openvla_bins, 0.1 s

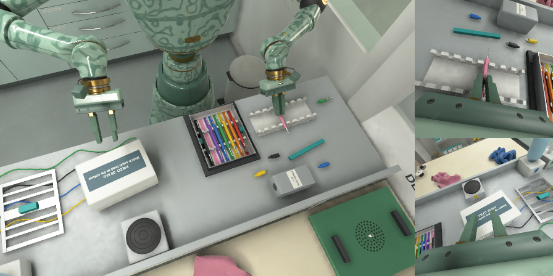R -263 -2 740, 9 95 30, -98 13 -12, 30. L 255 -94 997, 19 90 40, -94 28 -20, 8. Base. Camera 1760, 6 -43 -90

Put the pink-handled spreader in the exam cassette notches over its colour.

128 128 128 128 128 128 69 127 126 121 128 128 128 1 128 128 128
